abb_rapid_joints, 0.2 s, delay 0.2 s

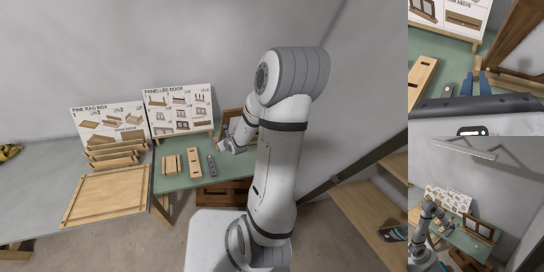R joints -5 24 142 -17 -35 -12, 540 80 155, 71 23 -67, 49 -84 23, 12. Torso joints 535. Base. Camera 3 155 766, 68 4 -73, 6 -100 0
MoveAbsJ [-5.1,24.2,142.0,-16.8,-34.9,-12.4], vmax, fine, tool0;
g_MoveTo 12.5;
Set_torso [535.0];
Set_base [0.0,0.0,0.0];

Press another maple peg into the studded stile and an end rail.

MoveAbsJ [1.7,29.0,143.4,-21.8,-57.6,-22.3], vmax, fine, tool0;
g_MoveTo 0.0;
